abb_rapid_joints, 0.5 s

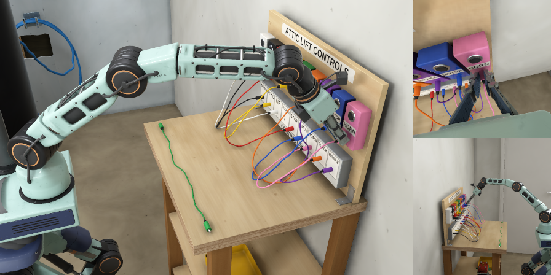R joints 29 46 10 46 9 54 -28, 775 -268 216, 62 0 -79, 1 -100 1, 13. Torso joints 268. Base. Camera 158 -1032 823, 27 79 -55, 95 -32 0
MoveAbsJ [29.4,45.7,10.3,45.9,9.1,53.9,-27.9], vmax, fine, tool0;
g_MoveTo 12.6;
Set_torso [268.1];
Set_base [0.0,0.0,0.0];

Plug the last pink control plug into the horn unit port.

MoveAbsJ [29.4,45.6,10.4,46.0,9.1,54.0,-27.9], vmax, fine, tool0;
g_MoveTo 23.9;
Set_base [-0.4,0.1,0.0];
